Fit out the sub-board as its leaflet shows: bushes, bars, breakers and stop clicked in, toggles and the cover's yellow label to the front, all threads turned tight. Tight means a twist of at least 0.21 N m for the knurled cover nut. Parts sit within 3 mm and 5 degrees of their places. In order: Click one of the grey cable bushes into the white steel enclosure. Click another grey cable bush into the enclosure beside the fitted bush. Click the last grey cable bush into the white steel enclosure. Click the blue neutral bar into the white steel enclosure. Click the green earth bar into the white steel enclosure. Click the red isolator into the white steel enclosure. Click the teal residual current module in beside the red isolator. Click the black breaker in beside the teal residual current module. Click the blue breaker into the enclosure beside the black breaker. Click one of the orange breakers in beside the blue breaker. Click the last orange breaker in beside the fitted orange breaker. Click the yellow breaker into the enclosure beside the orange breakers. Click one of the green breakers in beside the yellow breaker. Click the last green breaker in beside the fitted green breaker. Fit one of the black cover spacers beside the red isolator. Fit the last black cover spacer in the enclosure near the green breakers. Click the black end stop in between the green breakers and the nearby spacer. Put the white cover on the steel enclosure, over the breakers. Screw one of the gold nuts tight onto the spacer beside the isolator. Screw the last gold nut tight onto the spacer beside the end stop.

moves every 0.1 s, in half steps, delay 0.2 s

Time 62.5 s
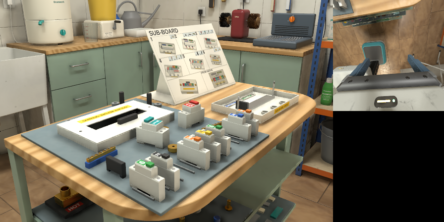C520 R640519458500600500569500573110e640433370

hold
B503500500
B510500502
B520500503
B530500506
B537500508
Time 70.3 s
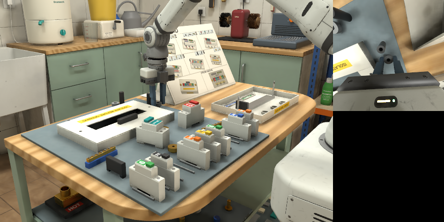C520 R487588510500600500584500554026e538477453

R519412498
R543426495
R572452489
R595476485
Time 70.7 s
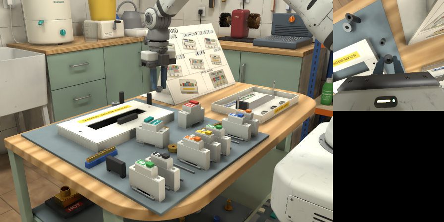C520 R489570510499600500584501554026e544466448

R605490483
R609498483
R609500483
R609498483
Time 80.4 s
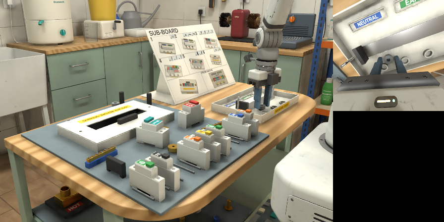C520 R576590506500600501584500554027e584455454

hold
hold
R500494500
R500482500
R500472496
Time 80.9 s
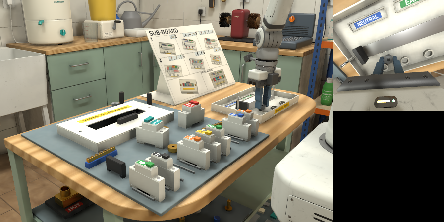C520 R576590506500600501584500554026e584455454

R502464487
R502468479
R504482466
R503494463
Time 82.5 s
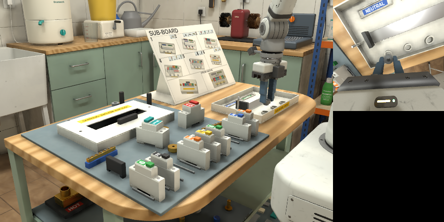C520 R577582497500600500584500554026e585448445

R501528498
R501524498
R500520500
R500518500
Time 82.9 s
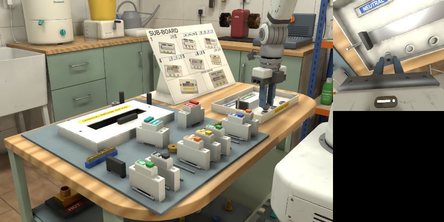C520 R577587497500600500584500554026e585450448

R500518500
R500520500
R500526500
hold
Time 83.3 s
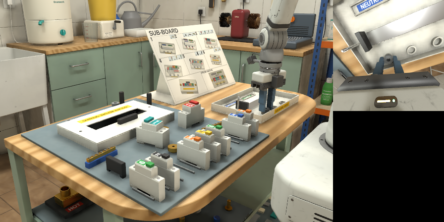C520 R577590497500600501584500554026e584452450

hold
hold
R500518500
R500510500
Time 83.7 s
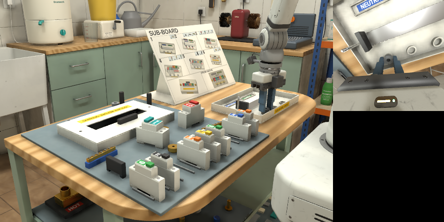C520 R577590497500600501584500554026e584452450

R500502500
R500494500500500500500
hold
hold
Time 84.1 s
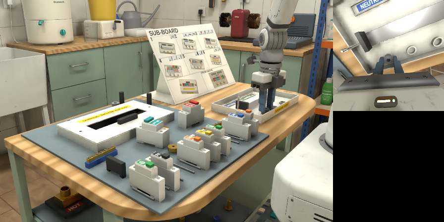C520 R577590497500600500584500554025e584452450

R500492500500500500516
hold
hold
R501494498
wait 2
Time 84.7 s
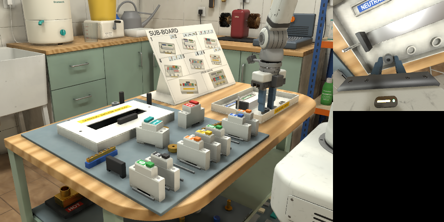C520 R577589497500600501584500554037e584451449

R500498500
R500488500
R500472500
R500448500
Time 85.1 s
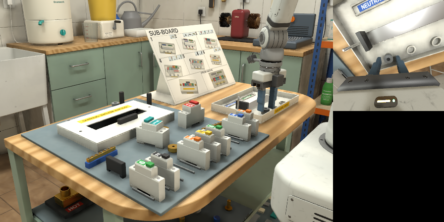C520 R577589497500600501584500554041e585451449

R494428499
R475422496500498500500
R451430491
R423454488499496502500
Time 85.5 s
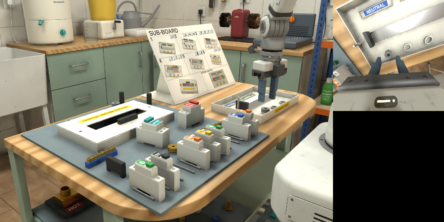C520 R576576496500600501584500554041e585444438

R402480486501496503500
R391496485502494501500
R390500483502494501500
R390500483501494503500
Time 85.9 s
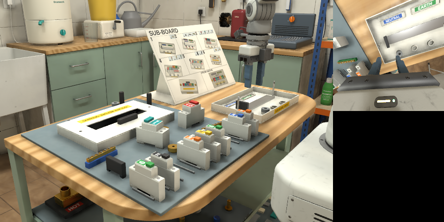C520 R558568494499600501583500556041e578442433

R392502484501496503500
R390502483501496503500
R390500483501494503500
R390500483501494503500
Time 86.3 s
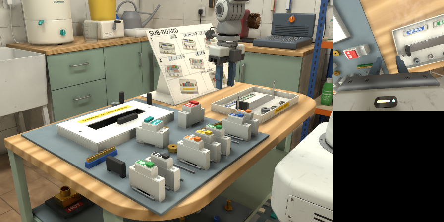C520 R538568490499600502581500559041e570444432

R390500483503494504500
R390502483
R392500484501494503500
R391500485501494503500
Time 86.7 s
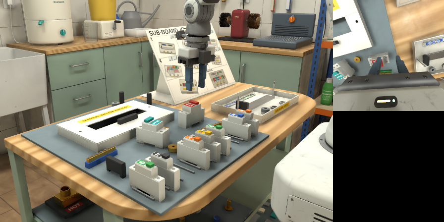C520 R511568486497600504578500563041e556448432

R392502484501494503500
R392502484503494504500
R392500484
R392498484501496503500
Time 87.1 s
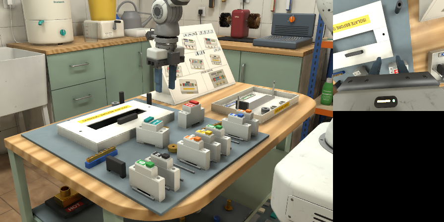C520 R491568482496600504575500566041e547453432

R390500483501494503500
R392500484503494504500
R393500482504494502500
R393500482502494501500
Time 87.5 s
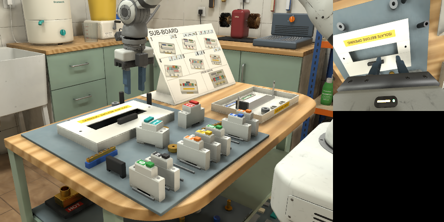C520 R467568479495600505573500568041e535461431

R390502483501496503500
R392502484501496503500
R394504483503494504500
R406518486
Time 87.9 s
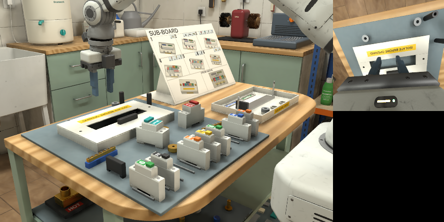C520 R444568475494600506570500571041e522474430

R423534488501496503500
R450550493
R475558496
R491550500
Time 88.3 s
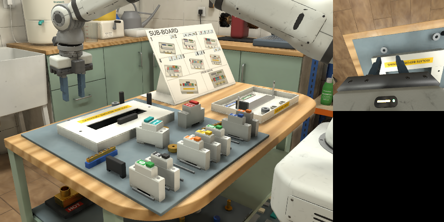C520 R424572471493600507568500574041e510493429

R497536501
R500516500
hold
hold
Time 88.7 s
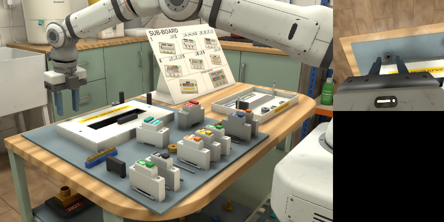C520 R420583471492599507567500574041e506502430

hold
R500500500
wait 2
R501506498
R501514498
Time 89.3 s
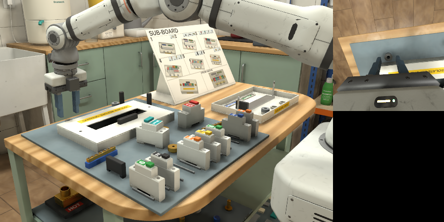C520 R420583471492599507567500574041e507501430

R502522496
R502526496501500498500
R501522498
R500514500
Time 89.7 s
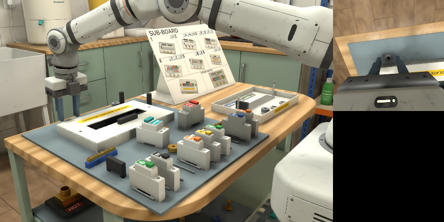C520 R420586471492599507567500574041e506502430

R502506501
hold
R500500500
hold
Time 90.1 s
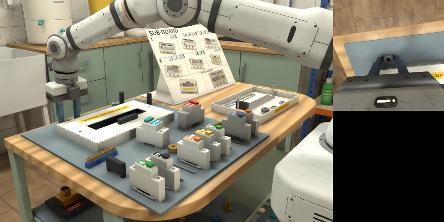C520 R420589471493599507567500574041e506504430

hold
R500500500500500500460
hold
hold
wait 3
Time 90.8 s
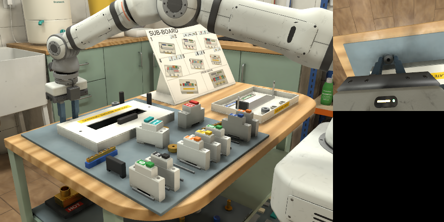C520 R420589471493599507567500574026e506504430

R501496498
R501486498
R500472500
R500448500
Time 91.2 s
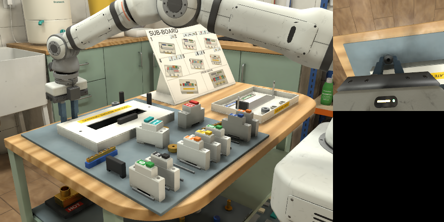C520 R420589470493599507567500574026e506504430

R502426501
R512414504
R526416506
R556438513
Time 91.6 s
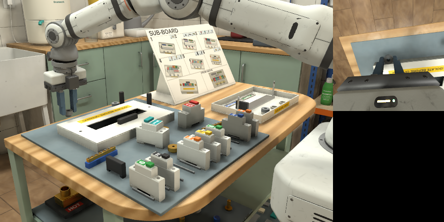C520 R421577470493599507567500574026e508496429

R585462518
R601482522
R605494523
R605498523
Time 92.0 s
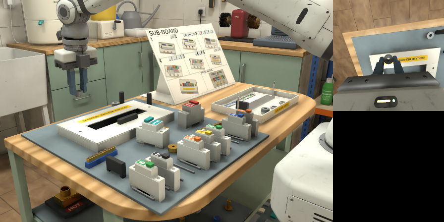C520 R432566473492599507567500574026e516482429

R606498524
R607498523
R607498523
R607498523
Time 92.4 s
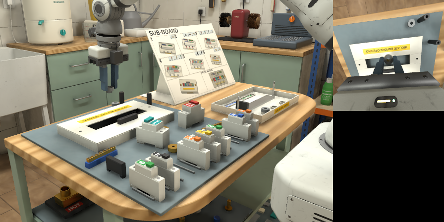C520 R457565479492599507567500574026e532463431

R606500524
R606500524
R607498523
R607498523
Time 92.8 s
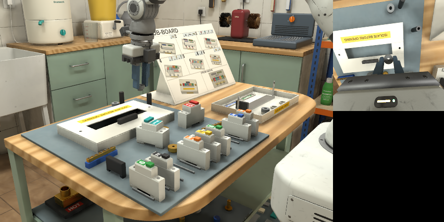C520 R480565484492599507567500574026e545454432

R606498524500500500500
R605500523
R606500524
R607500523
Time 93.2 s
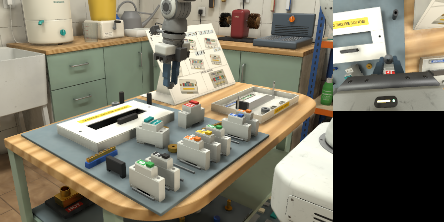C520 R503565490492599507568500574026e557448432

R607498523
R606498524
R606500524
R607500523
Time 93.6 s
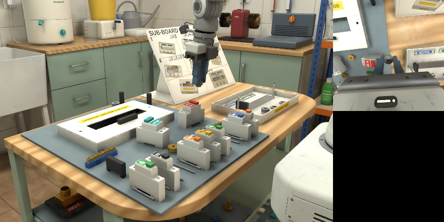C520 R523565494492599507568500574026e566445433

R607500523
R606500524
R606498524
R606500524
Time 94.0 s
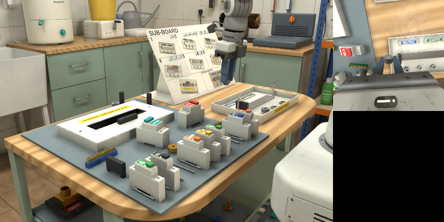C520 R549565500492599507568500574026e578442434

R605500523
R605502523
R601508522
R583526517
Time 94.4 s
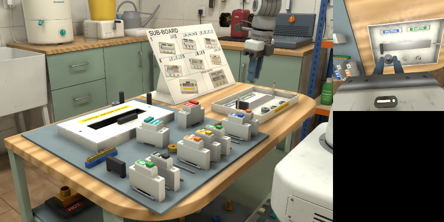C520 R572565506492599508568500574026e588442436

R561546513
R534560508500500500500
R513560505
R504548502
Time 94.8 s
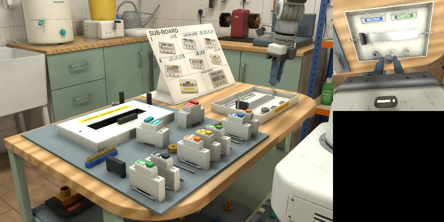C520 R588572509492599507568500574026e593447444

R500534500
R501518498
hold
hold
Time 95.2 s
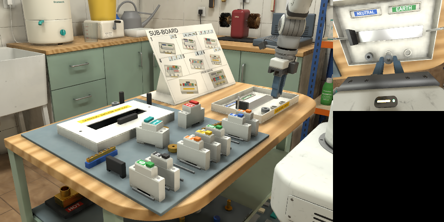C520 R589582509492599507567500574026e594450449

hold
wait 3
R499508502
R498518504498500499500
R498526504
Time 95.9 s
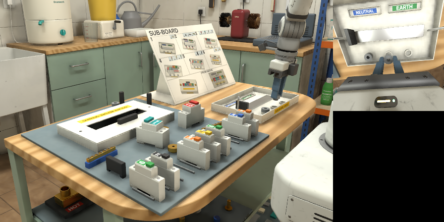C520 R589582509492599508568500574026e594450449

R497530501
R498526499
R501522498
R502518501
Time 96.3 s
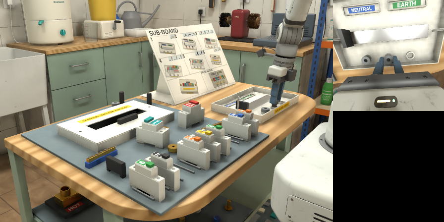C520 R588588510493599507568500574026e593454453

R500518500
R500522500
R500526500
R500528500
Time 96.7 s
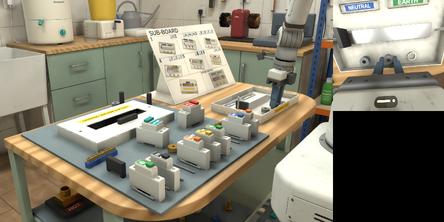C520 R589589510493599508568499574026e593455455

hold
hold
R500520500
R500510500
R500502500
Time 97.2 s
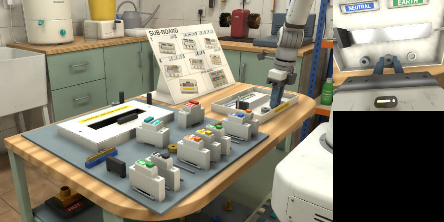C520 R589590510492599508568500574026e594455455

R500496500
R500494500
hold
hold
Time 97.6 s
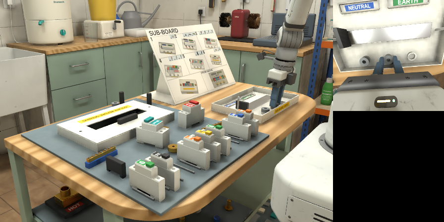C520 R589590510492599507568500574026e594455454

R500494500500500500516
hold
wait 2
R500500500
hold
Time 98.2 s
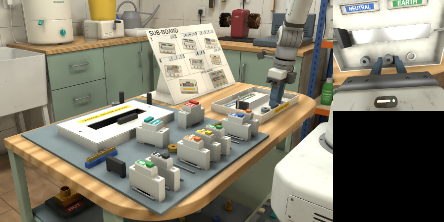C520 R589589510493599507568500574040e593454454

R500494500
R500482500
R500462500
R500438500
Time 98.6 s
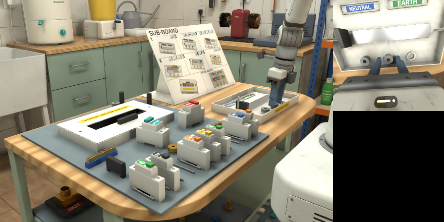C520 R588588510493599507568500574042e593453453

R489424499
R469422500498504499500
R443440503498510499500
R415466504500514500500
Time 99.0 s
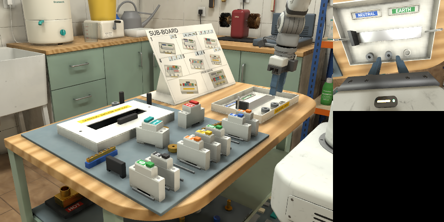C520 R587574510493599507568500573042e592446443

R400488503500516500500
R393498504500516500500
R393500504500516500500
R394500502500518500500
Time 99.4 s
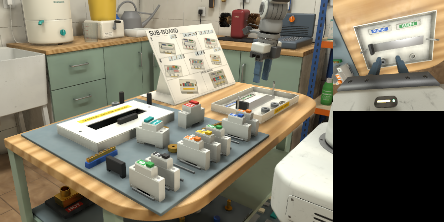C520 R568568510494600508575500566042e583446441

R393500504500518500500
R393500504499516502500
R395502503499516502500
R395500503502518501500
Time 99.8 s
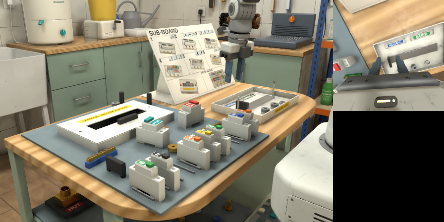C520 R548568511496600508582499557042e575448442

R394500502502518501500
R393500504500516500500
R394500505499516502500
R394500502501518503500
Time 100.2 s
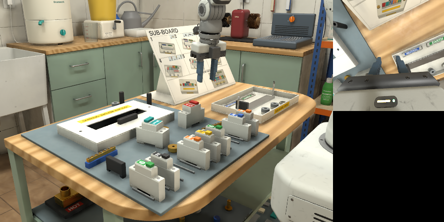C520 R522568512497600509590499544042e560454444

R394500502502518501500
R394500502500516500500
R394502505500516500500
R394500505502516501500
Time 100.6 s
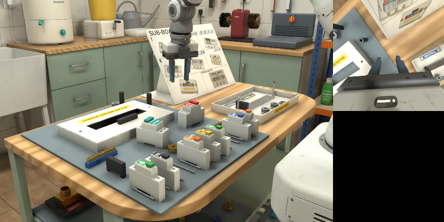C520 R502568512497600509594499534042e551459445

R394500502501516503500
R394500502501518503500
R395502503502518501500
R395502503502516501500
